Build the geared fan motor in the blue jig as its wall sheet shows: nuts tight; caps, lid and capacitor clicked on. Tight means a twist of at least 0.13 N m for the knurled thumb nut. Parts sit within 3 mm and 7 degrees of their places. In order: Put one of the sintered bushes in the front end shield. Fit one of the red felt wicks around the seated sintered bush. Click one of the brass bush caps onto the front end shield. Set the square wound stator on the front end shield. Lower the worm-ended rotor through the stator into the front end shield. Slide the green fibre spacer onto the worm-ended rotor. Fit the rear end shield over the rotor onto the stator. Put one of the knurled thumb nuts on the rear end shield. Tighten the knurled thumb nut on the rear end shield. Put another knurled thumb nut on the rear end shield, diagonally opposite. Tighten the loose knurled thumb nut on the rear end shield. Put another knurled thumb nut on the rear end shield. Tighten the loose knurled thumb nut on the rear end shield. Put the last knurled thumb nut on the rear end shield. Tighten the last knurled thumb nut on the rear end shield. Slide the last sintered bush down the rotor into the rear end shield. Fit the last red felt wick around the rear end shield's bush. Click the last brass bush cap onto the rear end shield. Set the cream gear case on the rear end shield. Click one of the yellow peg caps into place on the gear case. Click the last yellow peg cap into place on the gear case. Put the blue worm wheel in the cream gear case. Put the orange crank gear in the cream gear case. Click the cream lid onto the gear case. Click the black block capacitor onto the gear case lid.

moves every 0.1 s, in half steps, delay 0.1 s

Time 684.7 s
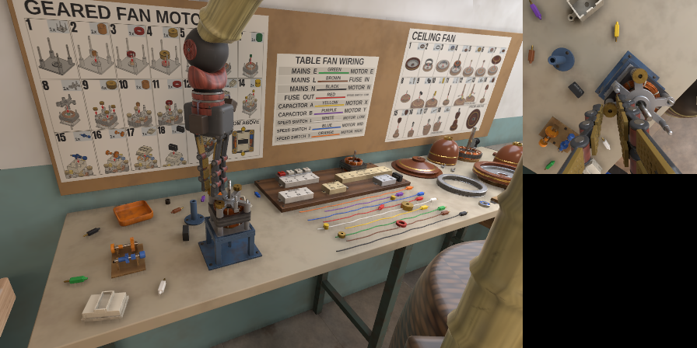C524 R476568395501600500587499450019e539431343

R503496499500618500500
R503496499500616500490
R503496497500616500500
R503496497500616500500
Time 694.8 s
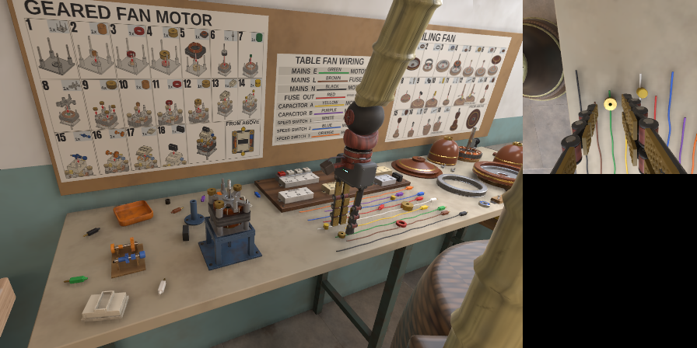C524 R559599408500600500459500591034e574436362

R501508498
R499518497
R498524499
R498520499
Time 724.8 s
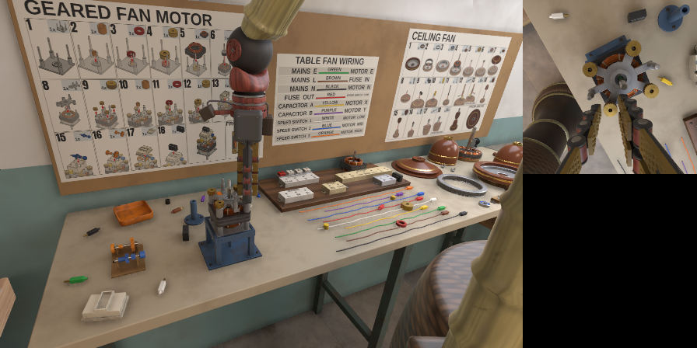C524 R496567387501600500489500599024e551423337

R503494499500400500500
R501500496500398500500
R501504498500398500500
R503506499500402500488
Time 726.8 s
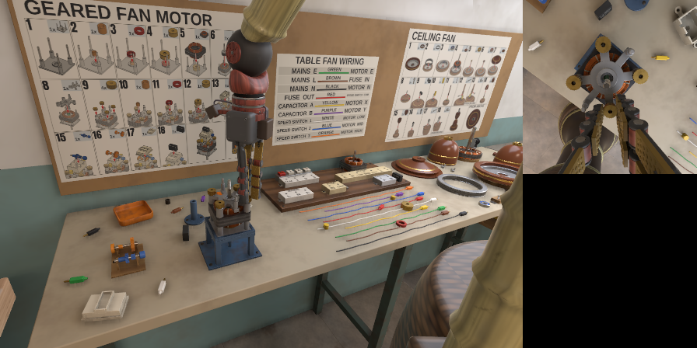C524 R496568387501600500544500590018e550423337

R503496497500478500500
R503494497500450500500
R503492499499424502500
R505490497500408500500
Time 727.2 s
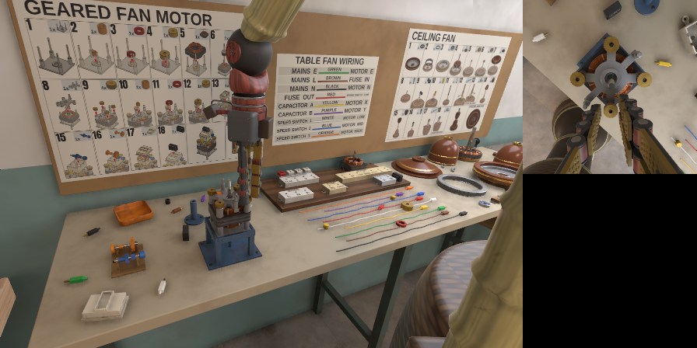C524 R496568387501600500524500597024e551423337

R505488497500402500500
R503490497500400500500
R503494499500400500500
R503500499500400500500
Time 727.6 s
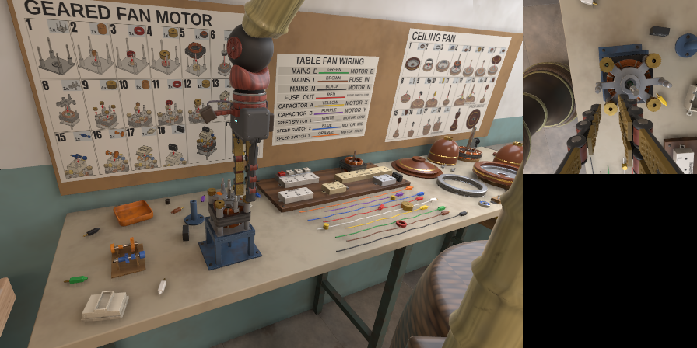C524 R496566387501600500454500589025e551422336

R503504499499400502500
R503506499499402502488
R501504498500414500500
R501500498500438500500
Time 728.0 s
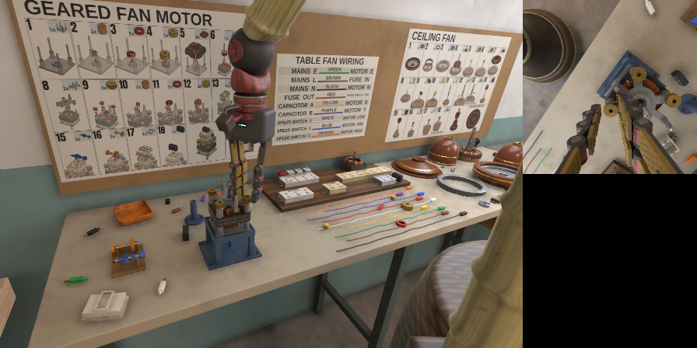C524 R496568387500600500407500538024e551423337

R501498498500486500500
R503496499500536500500
R503496499502572501500
R503496499502592501500
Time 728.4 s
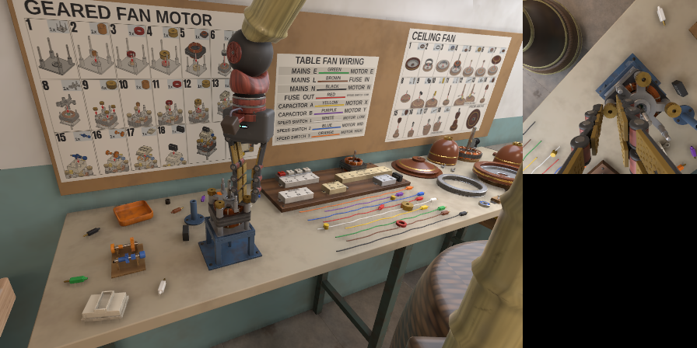C524 R496568387501600500408501538018e551423337

R503496499500600500500
R503496499500602500490
R503496499500600500500
R501496498500600500500
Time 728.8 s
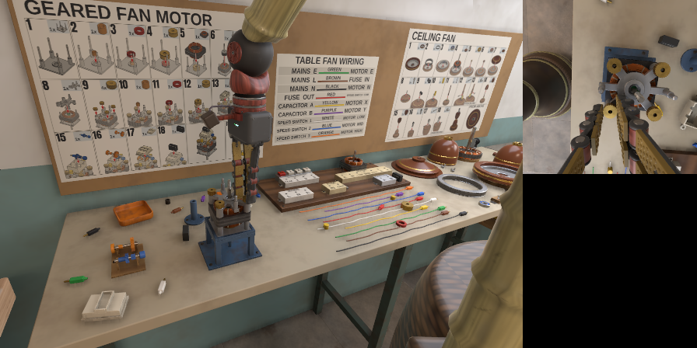C524 R496568387500600500455500589018e551423337

R501496496500600500500
R501496496500598500510
R503496497500584500506
R503496497500566500500
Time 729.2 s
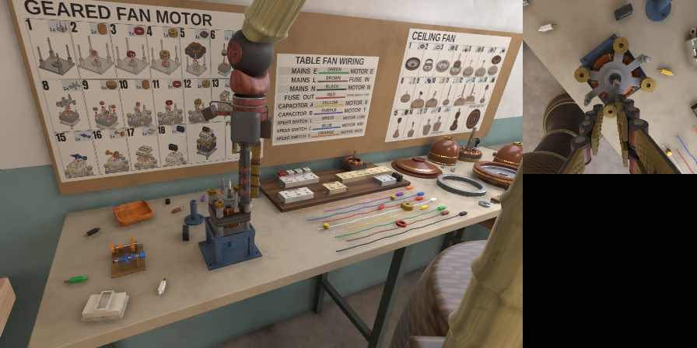C524 R496568387500600500524500597018e551423337

R503496497500538500500
hold
hold
hold
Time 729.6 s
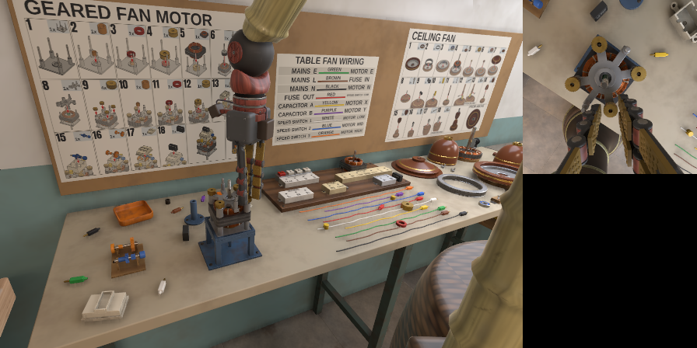C524 R496568387500600500546500589024e551423337

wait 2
R501496498500476500500
R503494499500450500500
R503490499500424500500
R503488497500408500500
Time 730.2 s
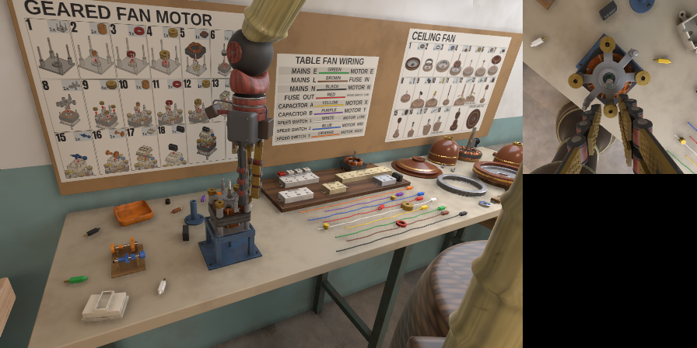C524 R496568387500600500530500595024e551423337

R503488497500402500500
R505492497500400500500
R503496499500400500500
R503500499500400500500
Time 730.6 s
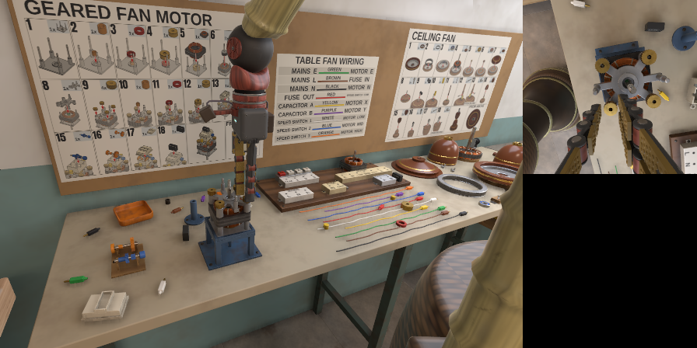C524 R496566387501600500463500593024e551422336

R501504498500400500500
R503504499499402502488
R503502499499414502500
R503500499500438500500
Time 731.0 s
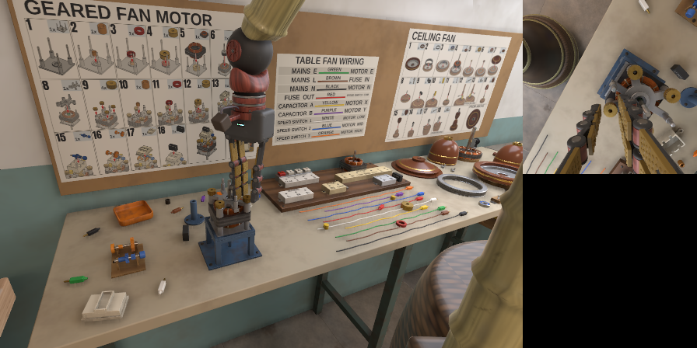C524 R496568387501600500411501545024e551423337

R501498498500486500500
R501498498500536500500
R501496498502572501500
R501496498502592501500
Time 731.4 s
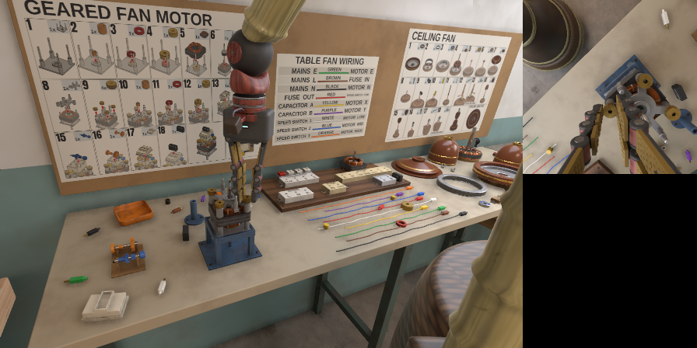C524 R496568387501600499405501532018e551423337

R501496498500600500500
R501496498500600500490
R501496498500600500500
R501496498500600500500
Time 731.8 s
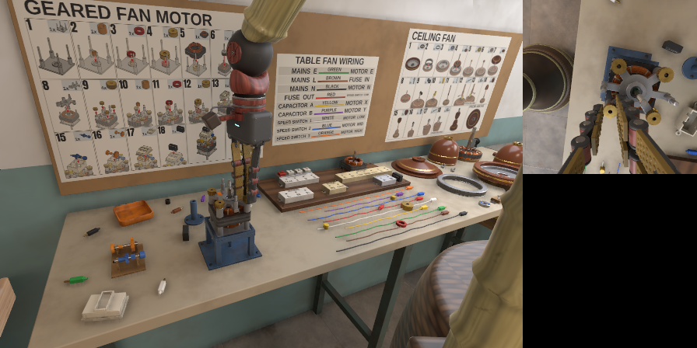C524 R496568387501600500447501585018e551423337

R503496499500602500500
R503496499502598501510
R503496499502584501507
R501496498500566500500
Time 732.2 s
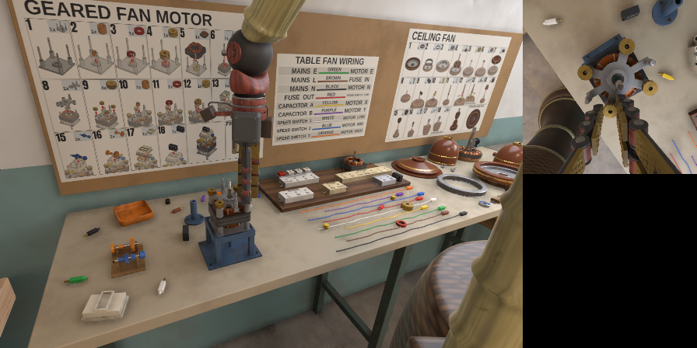C524 R496568387500600500516500599017e551423337

R501496498500538500500
R503496497500510500500
R503496497500478500500
R503494497500450500500
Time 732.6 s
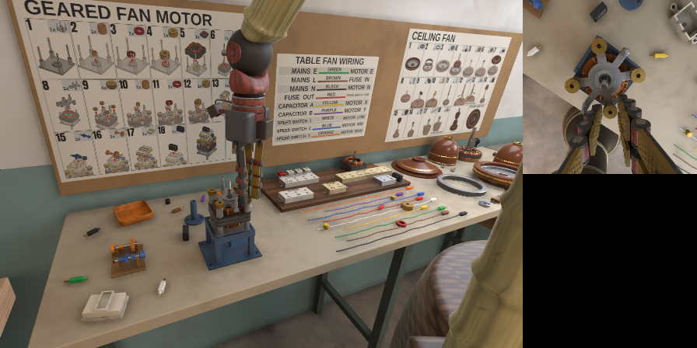C524 R496568387500600500545500589025e551423337

R503492497500424500500
R503490497500408500500
R505488497500402500500
R504490499500400500500
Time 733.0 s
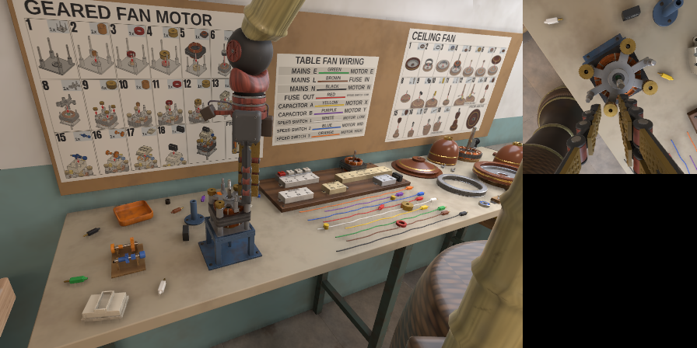C524 R496567387501600500498500600025e551423337

R503496499500400500500
R501500498500400500500
R501504498500400500500
R503504499499402502487
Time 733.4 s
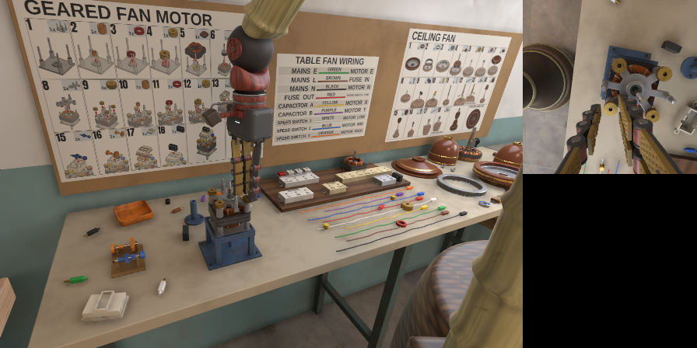C524 R496567387501600500432500574025e551423336

R503504499499414502500
R503500499500438500500
R501498498500486500500
R501496498500536500500
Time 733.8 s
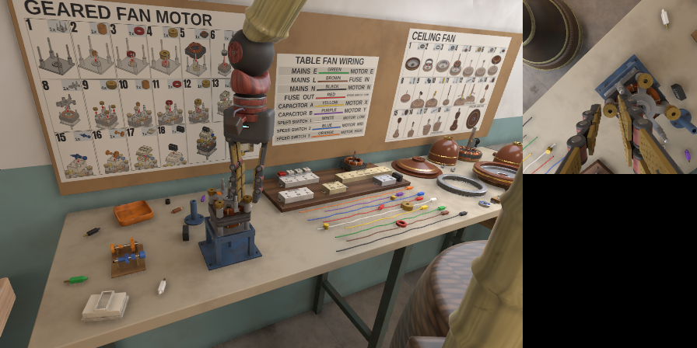C524 R496568387500600500402500522023e551423337

R501496496500572500500
R501496496500592500500
R501496496500600500500
R501496498500602500490
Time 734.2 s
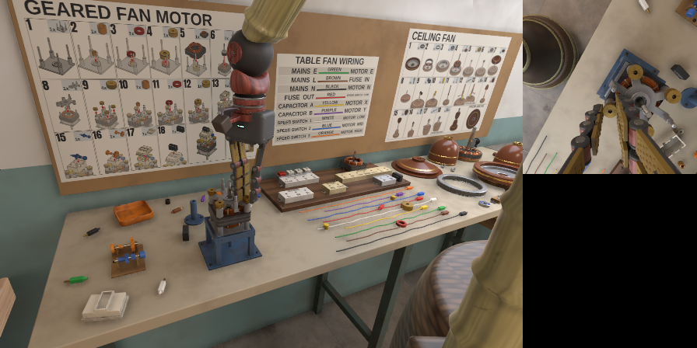C524 R496568387500600500420500560018e551423337

R501496498500600500500
R501496498500600500500
R501496498500600500500
R501496498500598500510
